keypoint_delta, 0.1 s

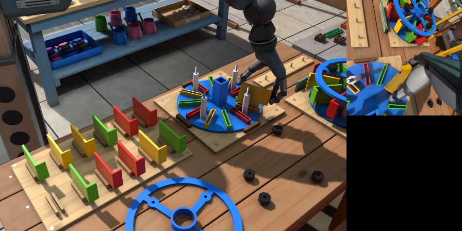R 234 596 832, -37 93 5, 90 37 -24, 88, tips 15 -6 124, 22 99 126, 4 96 126. Base. Camera 680, 0 64 77, 100 0 0

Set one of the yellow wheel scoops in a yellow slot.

R498502497513506496487495503t503524502i499492501m500499500 B500500500
